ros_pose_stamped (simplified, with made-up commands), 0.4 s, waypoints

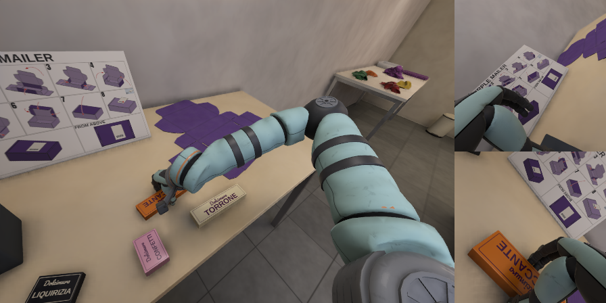R 515 -119 812, 0 0 -100, 96 28 0, 44, tips 12 8 105, 17 64 105, 3 65 105. L 526 189 954, 28 -22 -94, -86 38 -34, 59, tips 13 -4 105, 18 -75 105, 3 -75 105. Base. Head -34 28. Camera 214 -51 1249, 57 -50 -65, -54 -83 16
right_pose: {position: {x: 0.5149, y: -0.1186, z: 0.8123}, orientation: {x: -0.601, y: -0.799, z: -0.001, w: 0.000}}
right_gripper: {position: 0.0444}
right_thumb: {thumb_x: 0.0121, thumb_y: 0.0075, thumb_z: 0.1049}
right_index: {index_x: 0.0172, index_y: 0.0645, index_z: 0.1054}
right_middle: {middle_x: 0.0031, middle_y: 0.0646, middle_z: 0.1053}
left_pose: {position: {x: 0.5259, y: 0.1890, z: 0.9538}, orientation: {x: -0.531, y: 0.828, z: -0.170, w: 0.057}}
left_gripper: {position: 0.0591}
left_thumb: {thumb_x: 0.0130, thumb_y: -0.0036, thumb_z: 0.1049}
left_index: {index_x: 0.0177, index_y: -0.0754, index_z: 0.1051}
left_middle: {middle_x: 0.0035, middle_y: -0.0753, middle_z: 0.1053}
base: {forward: 0.0000, left: 0.0000, turn_left: 0.000}
head: {pan: -0.600, tilt: 0.487}

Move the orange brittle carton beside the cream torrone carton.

right_pose: {position: {x: 0.5150, y: -0.1187, z: 0.8120}, orientation: {x: -0.601, y: -0.799, z: -0.001, w: 0.000}}
right_gripper: {position: 0.0649}
right_thumb: {thumb_x: 0.0130, thumb_y: 0.0027, thumb_z: 0.1039}
right_index: {index_x: 0.0173, index_y: 0.0788, index_z: 0.1045}
right_middle: {middle_x: 0.0041, middle_y: 0.0811, middle_z: 0.1043}
left_pose: {position: {x: 0.5261, y: 0.1888, z: 0.9538}, orientation: {x: -0.531, y: 0.828, z: -0.169, w: 0.058}}
left_gripper: {position: 0.0593}
left_thumb: {thumb_x: 0.0131, thumb_y: -0.0034, thumb_z: 0.1049}
left_index: {index_x: 0.0177, index_y: -0.0751, index_z: 0.1059}
left_middle: {middle_x: 0.0035, middle_y: -0.0755, middle_z: 0.1053}
